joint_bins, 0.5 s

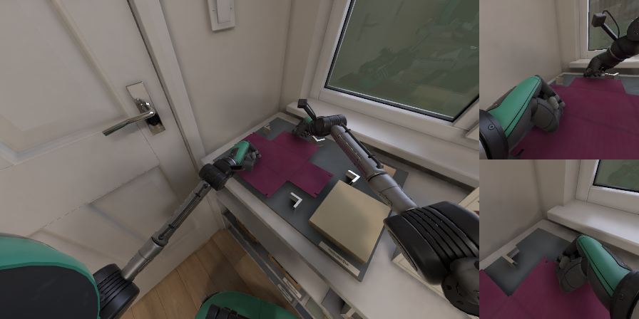R joints 70 3 -40 43 33 -42 51, 771 -9 23, 15 56 -82, 97 -26 1, 0, tips 21 44 80, 17 51 126, 6 44 74, -10 40 66, -22 39 60. L joints 15 21 -18 111 7 -34 49, 596 106 32, 50 -50 -71, -86 -22 -46, 0, tips 21 -44 80, 17 -48 125, 6 -44 75, -10 -40 66, -22 -39 60. Torso joints 174. Base. Camera 176 25 457, 65 24 -72, 28 -96 -6

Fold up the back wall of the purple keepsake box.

126 141 123 173 122 98 152 0 128 128 128 129 126 127 128 128 128 128 128 128 128 128 128 128 128 128 128 128 128 128 0 128 128 128 127 129 127 128 128 128 128 128 128 128 128 128 128 128 128 128
